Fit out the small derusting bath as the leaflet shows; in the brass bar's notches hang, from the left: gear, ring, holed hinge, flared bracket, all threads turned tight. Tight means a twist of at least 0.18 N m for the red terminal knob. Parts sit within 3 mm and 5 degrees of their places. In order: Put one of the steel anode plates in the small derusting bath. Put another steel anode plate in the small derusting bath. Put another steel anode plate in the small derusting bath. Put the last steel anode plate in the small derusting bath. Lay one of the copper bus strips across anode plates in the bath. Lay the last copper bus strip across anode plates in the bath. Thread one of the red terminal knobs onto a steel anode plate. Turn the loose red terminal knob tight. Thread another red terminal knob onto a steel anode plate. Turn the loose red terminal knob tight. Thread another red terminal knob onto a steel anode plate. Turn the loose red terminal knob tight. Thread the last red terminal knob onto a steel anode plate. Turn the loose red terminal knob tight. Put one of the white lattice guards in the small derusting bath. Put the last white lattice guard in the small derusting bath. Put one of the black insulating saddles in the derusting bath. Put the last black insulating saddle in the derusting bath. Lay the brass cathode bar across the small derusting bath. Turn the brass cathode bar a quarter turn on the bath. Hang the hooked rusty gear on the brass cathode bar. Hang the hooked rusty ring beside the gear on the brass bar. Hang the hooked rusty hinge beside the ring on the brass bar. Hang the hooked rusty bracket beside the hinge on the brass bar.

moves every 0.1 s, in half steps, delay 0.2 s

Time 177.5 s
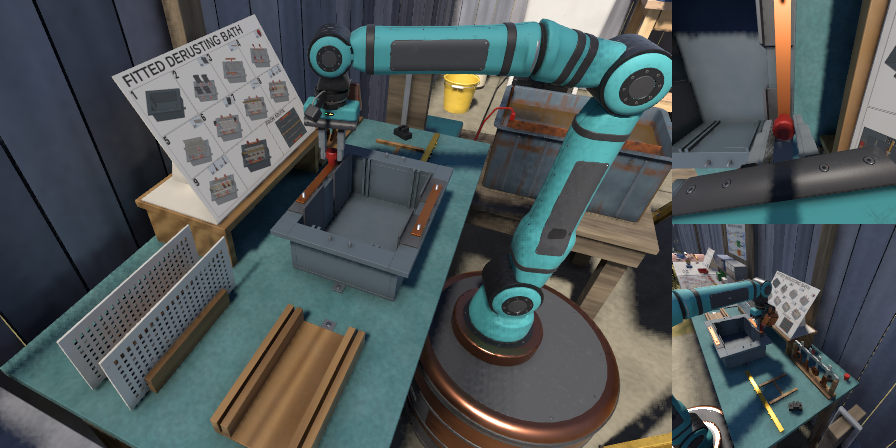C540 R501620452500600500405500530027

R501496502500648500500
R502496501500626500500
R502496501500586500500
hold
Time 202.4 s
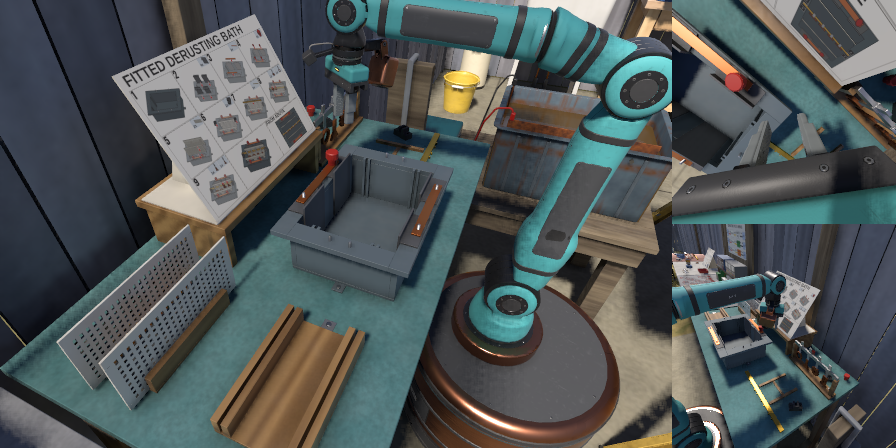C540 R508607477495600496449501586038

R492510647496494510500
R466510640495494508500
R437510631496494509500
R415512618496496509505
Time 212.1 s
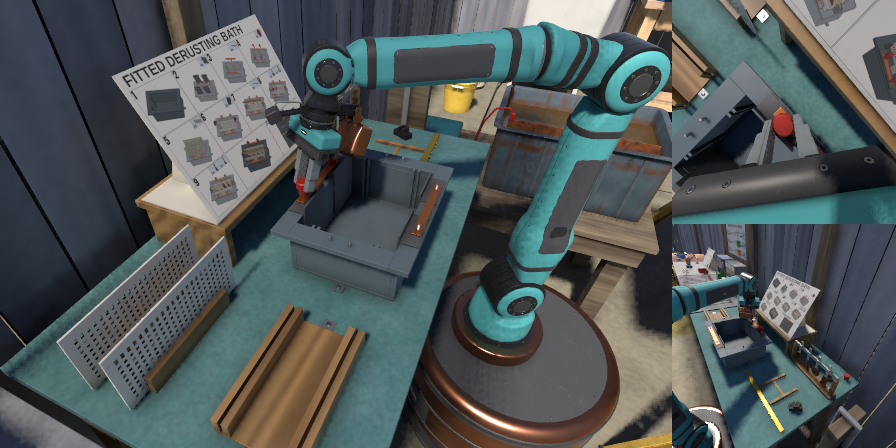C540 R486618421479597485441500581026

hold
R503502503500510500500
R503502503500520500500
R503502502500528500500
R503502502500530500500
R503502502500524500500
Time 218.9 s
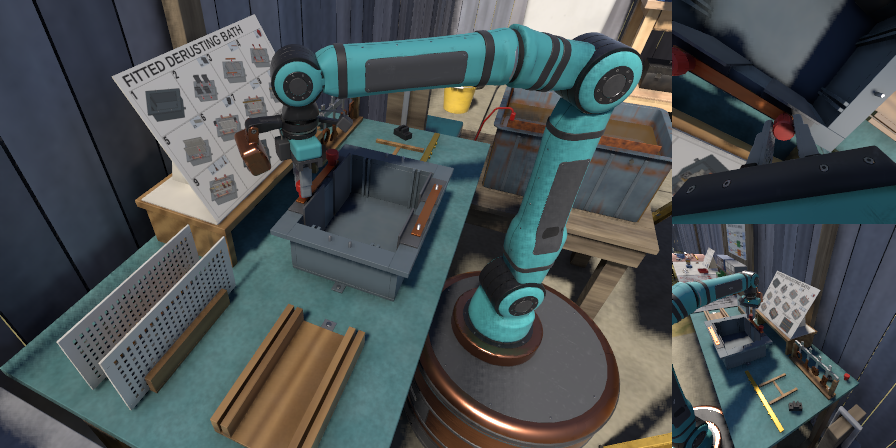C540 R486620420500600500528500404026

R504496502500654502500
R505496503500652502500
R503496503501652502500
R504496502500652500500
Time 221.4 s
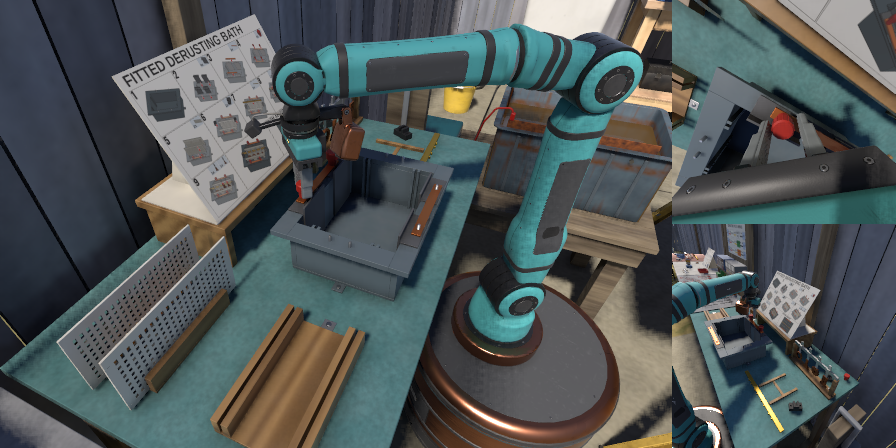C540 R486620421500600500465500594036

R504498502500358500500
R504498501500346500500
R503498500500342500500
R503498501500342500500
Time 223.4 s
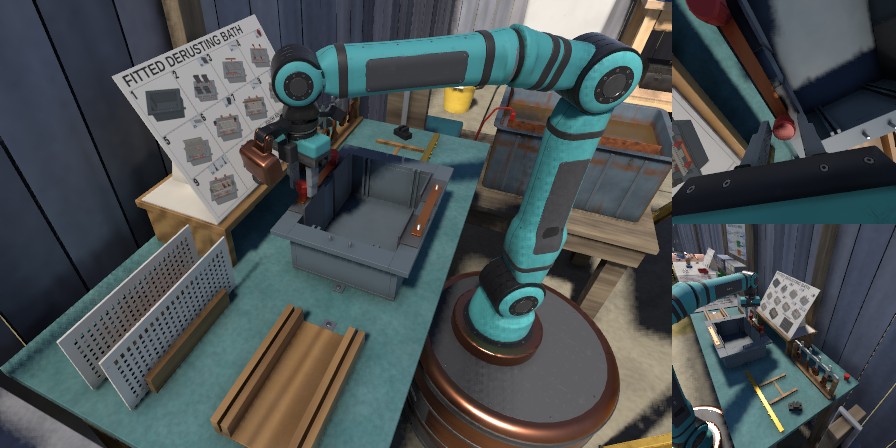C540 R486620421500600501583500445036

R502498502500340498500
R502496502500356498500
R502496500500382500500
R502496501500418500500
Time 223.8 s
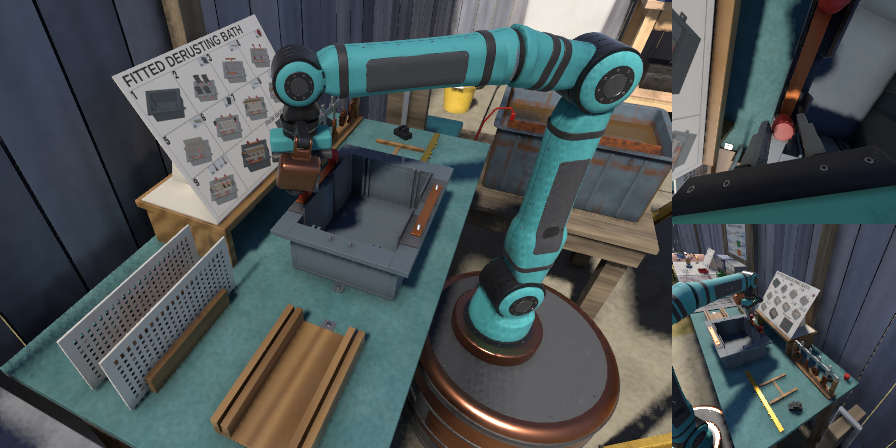C540 R486620421500600501597500524036

hold
R503498500500478500500
hold
hold
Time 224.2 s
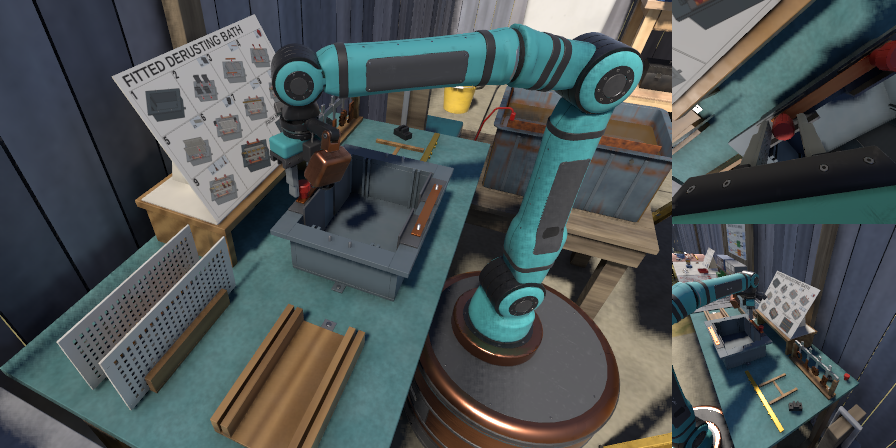C540 R486620421500600500571500570036

hold
R504498502500500500464
hold
hold
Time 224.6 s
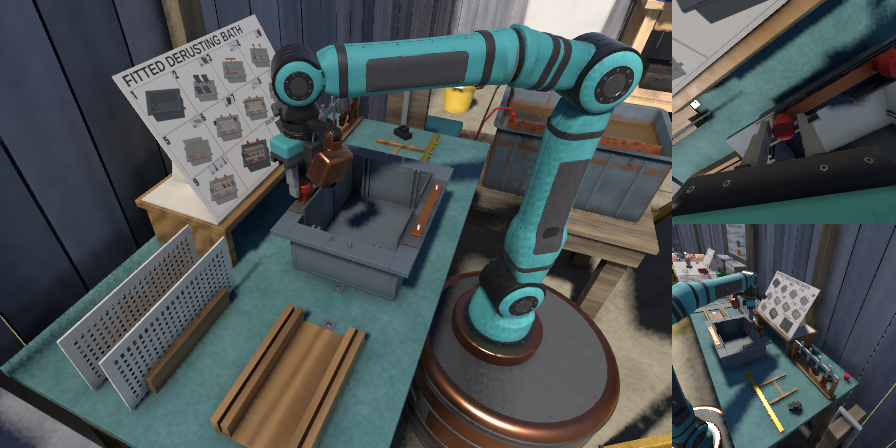C540 R486620421500600500569500573036

hold
R504496502500524500500
R504496502500566500500
R504496501500608500500
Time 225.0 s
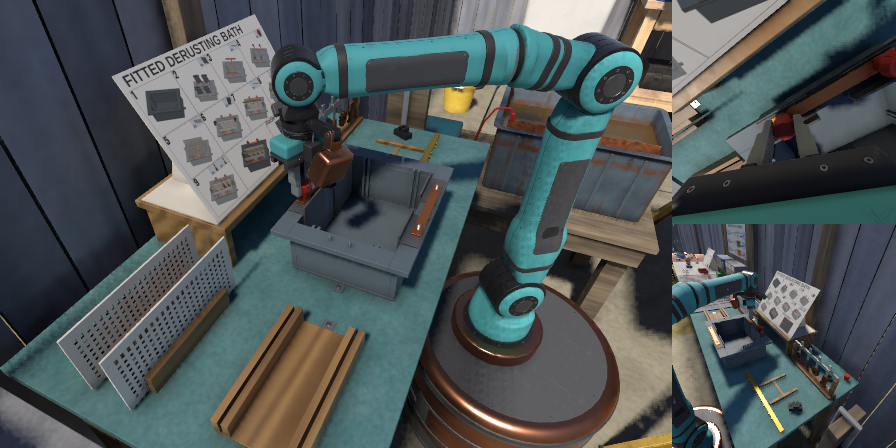C540 R486620420500600500569500573026

R503496503500636500500
R503496502500648500500
R504496502499652502500
R504496503500654502500
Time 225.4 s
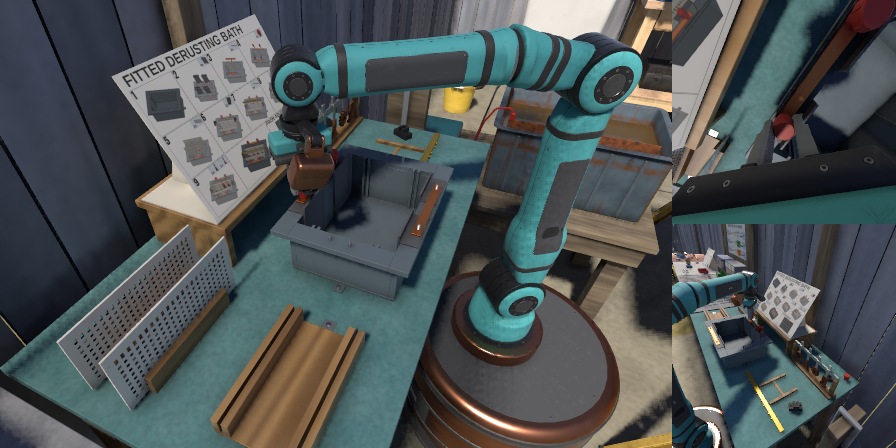C540 R486620420500600500596500529026

R504496502500654502500
R502496502500654502500
R503496503501654502500
R504496502501654502500
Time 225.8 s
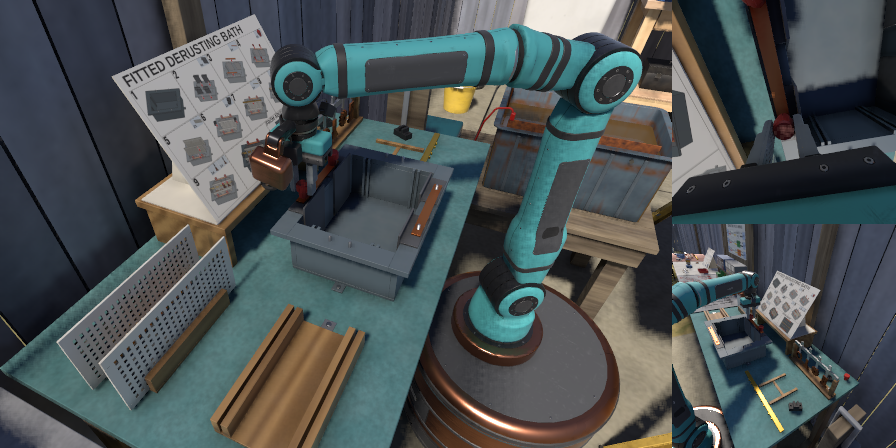C540 R486620420500600500588500452026

R503496503501654501500
R503496502502654501500
R504496501502654501500
R504496503502654500500
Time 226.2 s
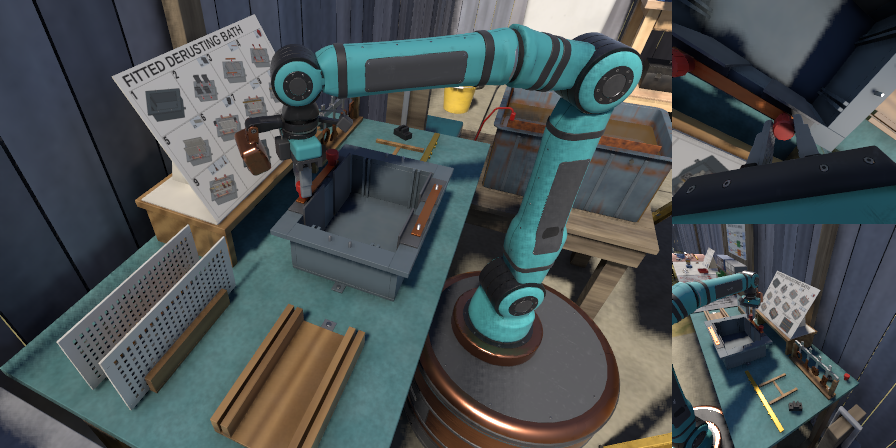C540 R486620420500600500528500404026

R504496502502652500500
R503496503502652500500
R503496503502652499500
R504496502503654500500
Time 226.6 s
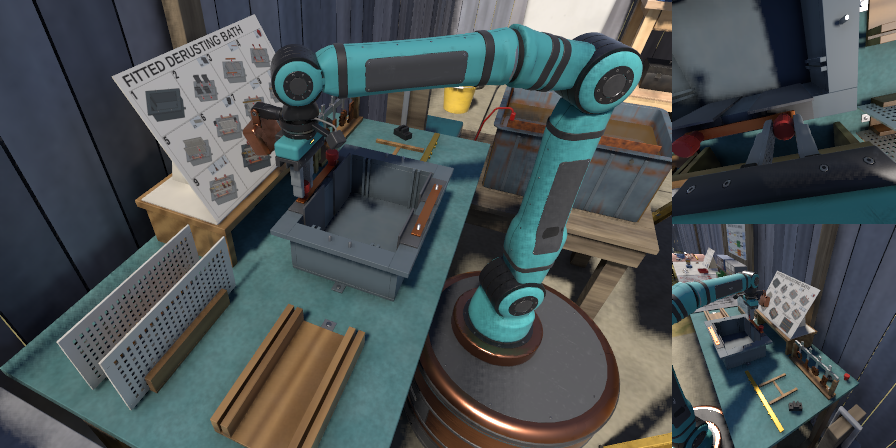C540 R486620420500600499451500413026

R503496503501654501500
R503496502502654501500
R503496503500654500500
R504496503500654500500
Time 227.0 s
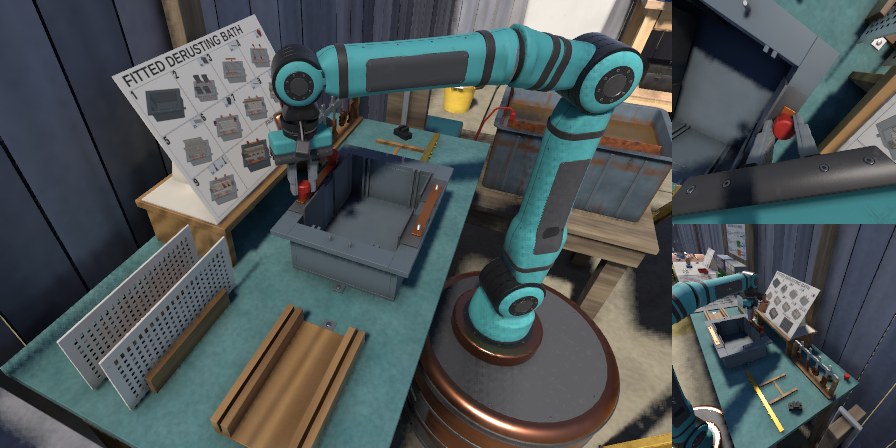C540 R486620420500600500403499474026

R504496502500654500500
R503496503500654500500
R503496503500654500500
R504496502500630500500
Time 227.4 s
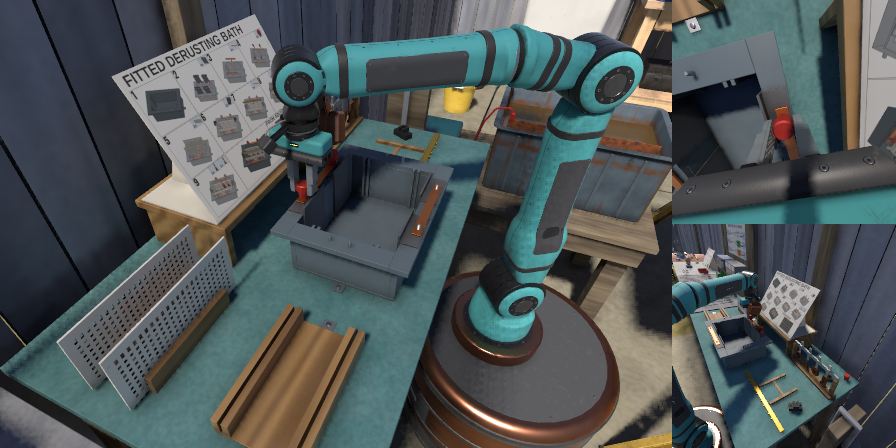C540 R486620420499600500414500551026

R503496503500588500500
hold
hold
hold
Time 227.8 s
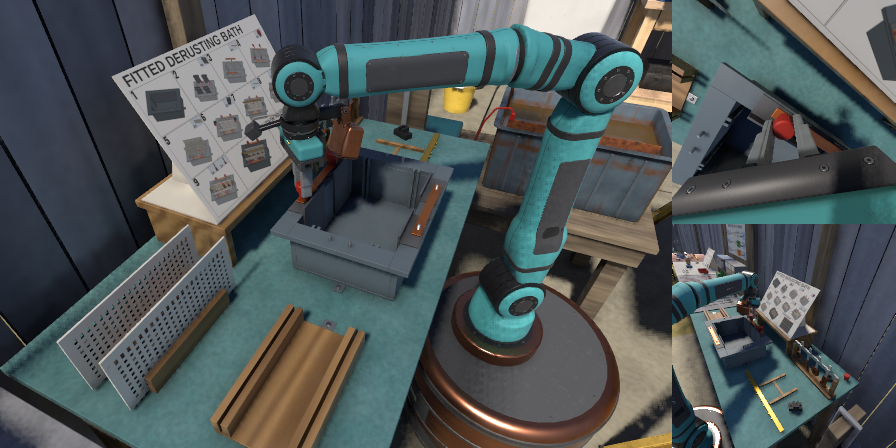C540 R486620420500600500461500592026

hold
hold
R504496501500500500510
hold
hold
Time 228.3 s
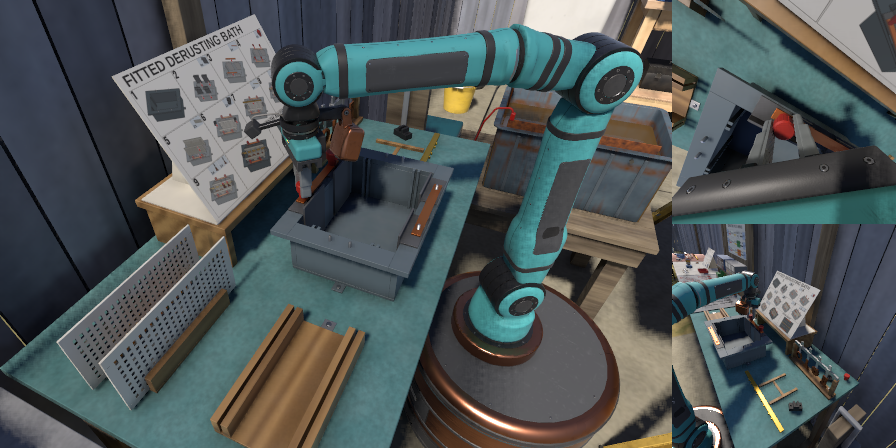C540 R486620420500600500465500594026

hold
R502496501500476500500
R504496501500432500500
R504496501500388500500
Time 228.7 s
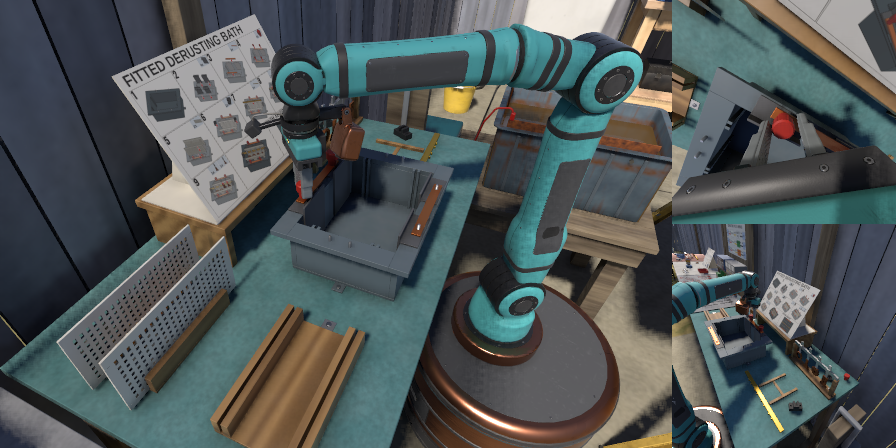C540 R486620421500600500465500594036

R504498502500360500500
R503498500500346500500
R503498500500342500500
R503498501500340500500
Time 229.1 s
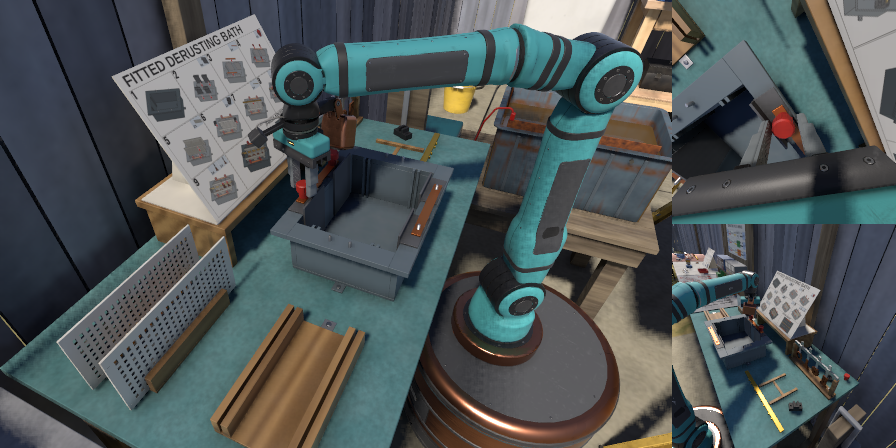C540 R486620421500600500422500562036

R503498501500340500500
R502498502500340502500
R502496500500342502500
R504496501499342502500
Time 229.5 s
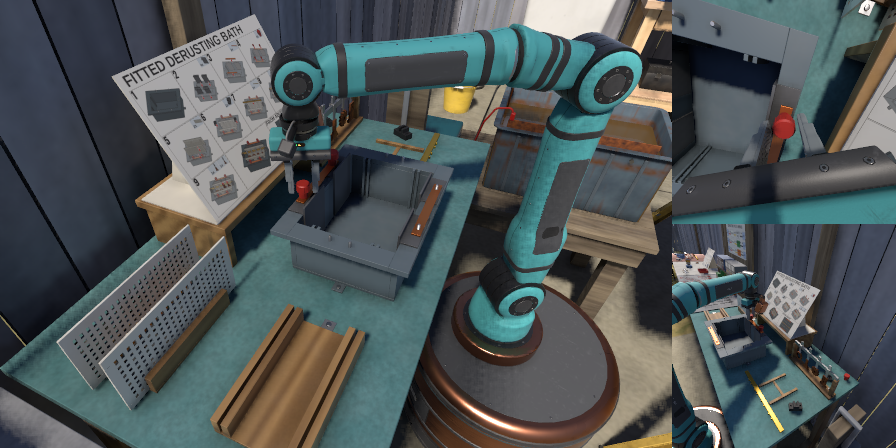C540 R486620421501600500401500484036

R504496500500342500500
R504498501500340500500
R503498500500340500500
R503498501500340500500
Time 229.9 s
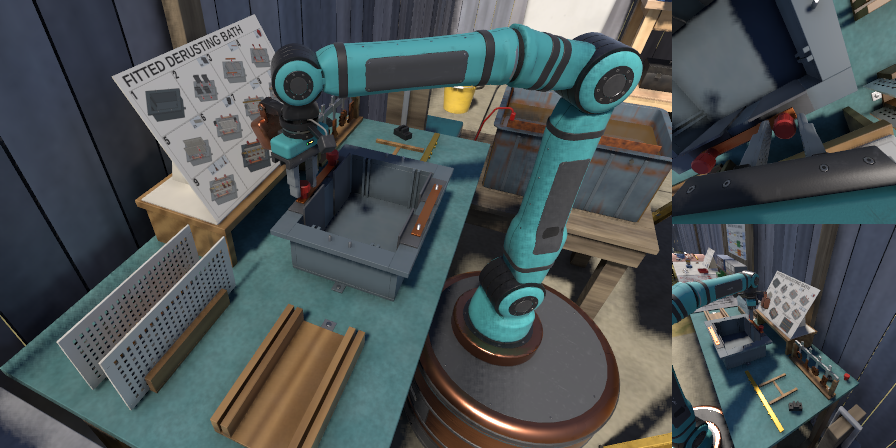C540 R486620421500600500445500416036

R502498501500340500500
R502496502500342500500
R502496500500342500500
R502496501498342499500
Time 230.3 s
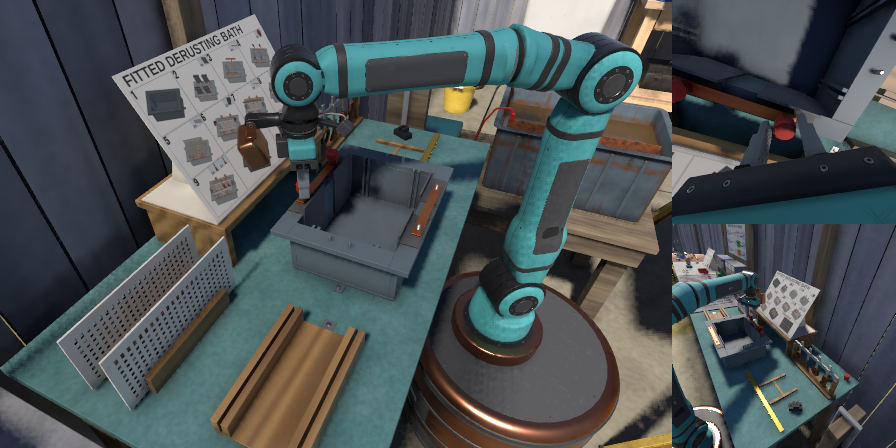C540 R486620421500600501525500403036

R503498499498340499500
R503498500499340499500
R503498501500340500500
R503498501500340500500
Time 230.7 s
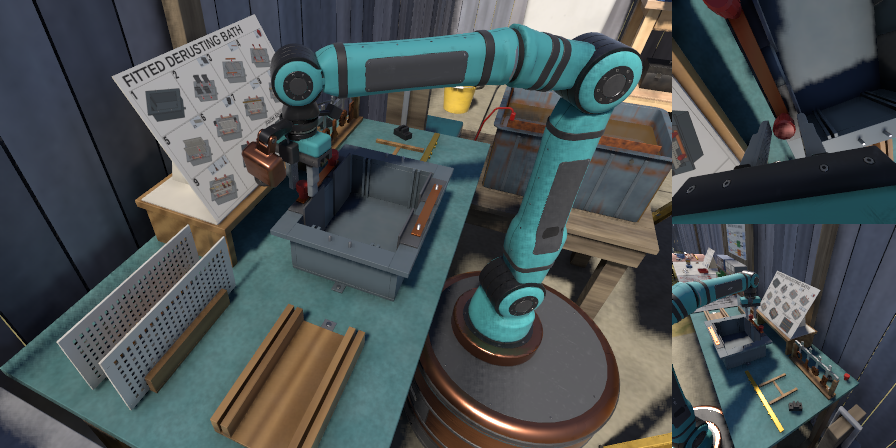C540 R486620421500600500588500453036

R502498502500340500500
R504498502500356500500
R504496501500382500500
R504496502500418500500
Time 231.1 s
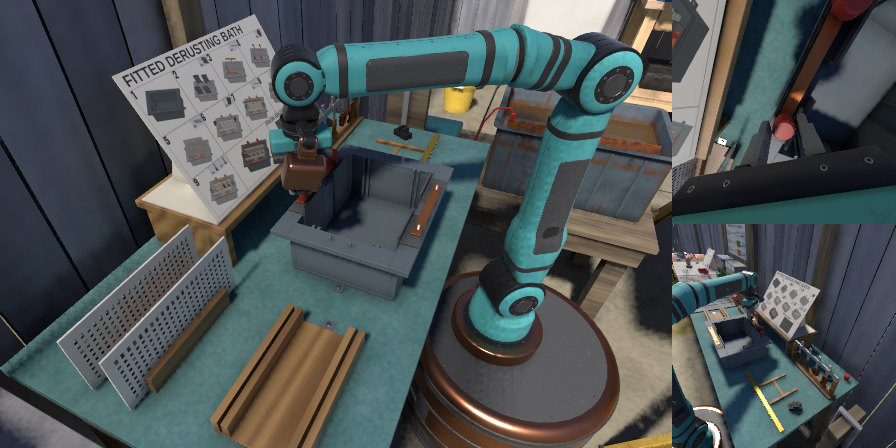C540 R486620421500600500594500534036

hold
hold
R503498500
hold
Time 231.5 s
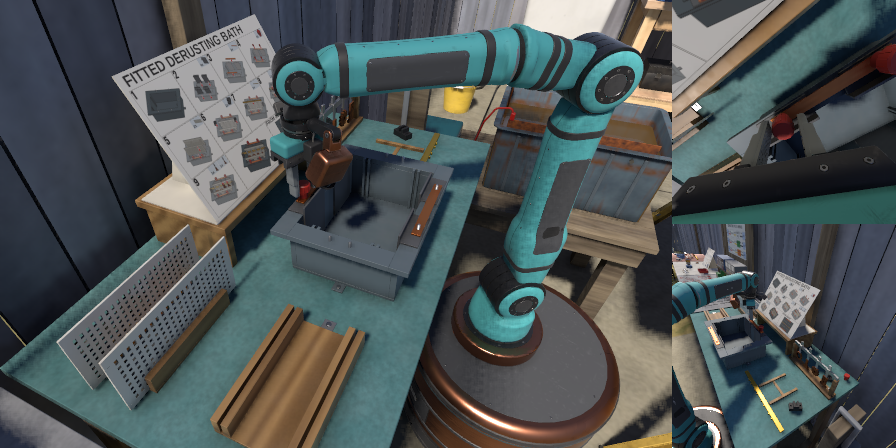C540 R486620421500600500570500571036

hold
R503498500500500500463
hold
hold
hold
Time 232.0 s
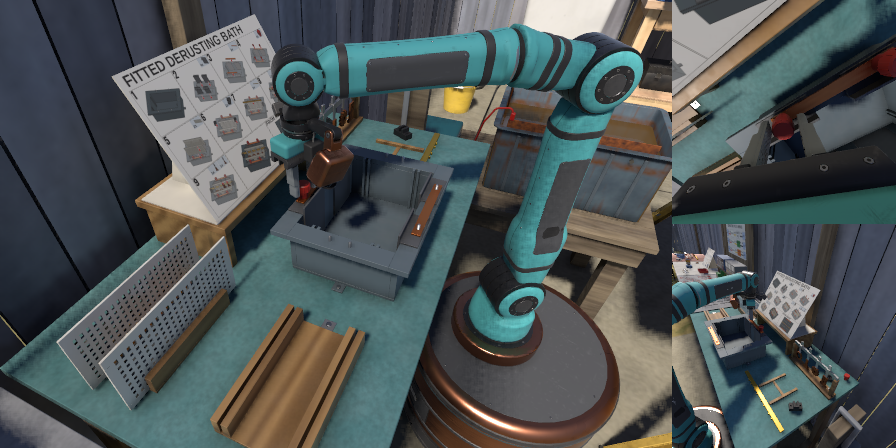C540 R486620421500600500569500572034

R504498502500524500500
R504498502500566500500
R504498501500608500500
R503498503500636500500
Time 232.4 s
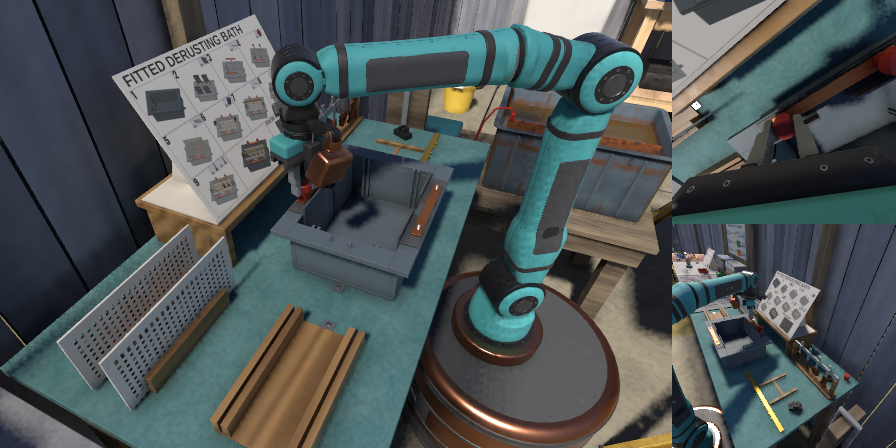C540 R486620420500600500572500569027

R503498502500648500500
R504498502500652500500
R504496503500652500500
R504496502500652500500
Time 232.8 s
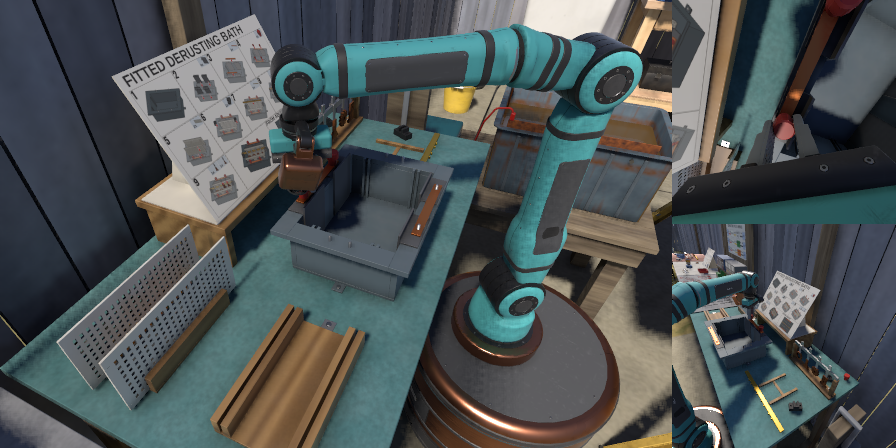C540 R486620420500600500600500509027

R504496501500654502500
R503496503501654502500
R504496502501654502500
R503496503501654501500
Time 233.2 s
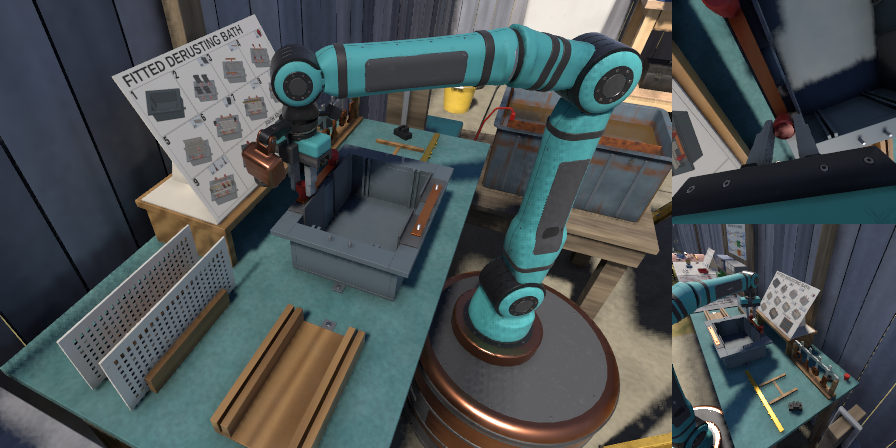C540 R486620420500600500577500436027

R503496502502654501500
R504496501501654503500
R504496503500654502500
R504496502500654502500
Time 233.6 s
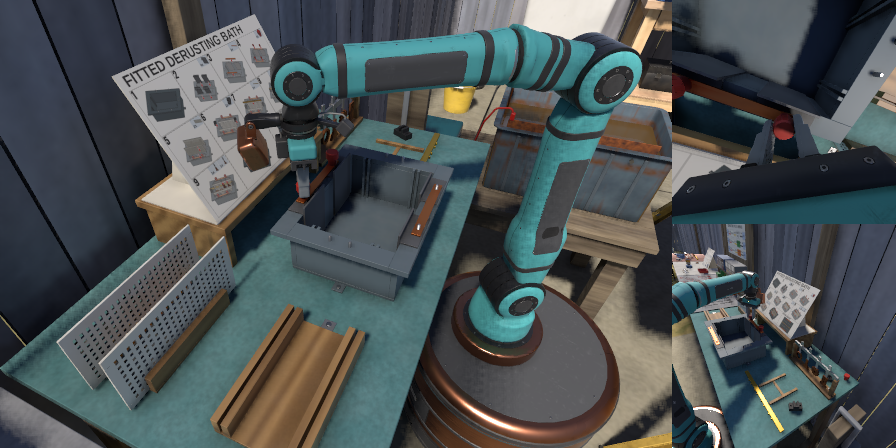C540 R486620420500600500508500400027

R503496503500654500500
R503496503500654500500
R504496502500654500500
R503496503500652500500
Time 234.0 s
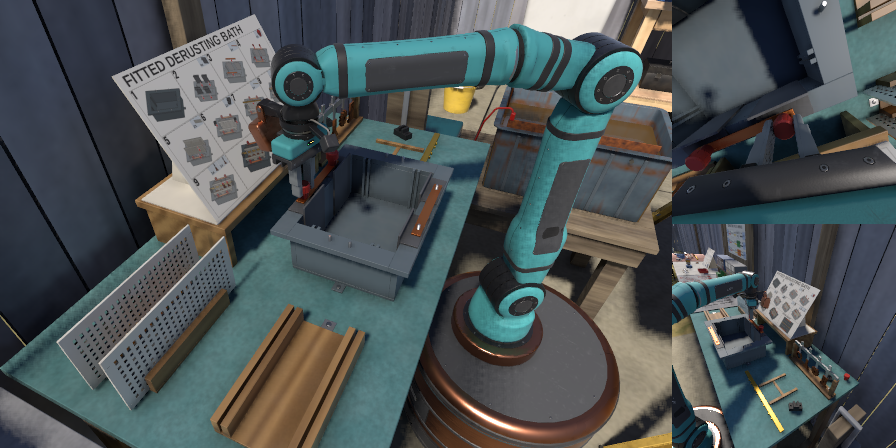C540 R486620420500600500434500425027

R503496502500652500500
R504496501500654500500
R504496503500654500500
R504496502500654500500
